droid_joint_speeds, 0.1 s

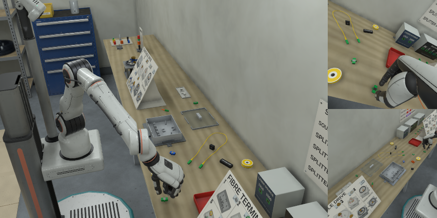R joints 64 25 91 11 64 -80, 401 -484 59, -17 15 -97, 95 -22 -20, 6, tips 21 47 177, 22 86 178, 9 62 106, -14 57 94, -30 56 85. Torso joints 405. Base. Camera 189 -1406 952, 21 85 -48, 97 -25 -4

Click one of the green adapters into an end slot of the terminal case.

[-0.03, 0.07, 0.07, 0.10, -0.16, 0.00, 0.96, 0.000, 0.000, 0.000, 0.000, 0.000, 0.000, 0.000, 0.000, 0.000, 0.000, 0.000, 0.000, 0.000, 0.000, 0.000, 0.000, 0.000, 0.000, 0.00]
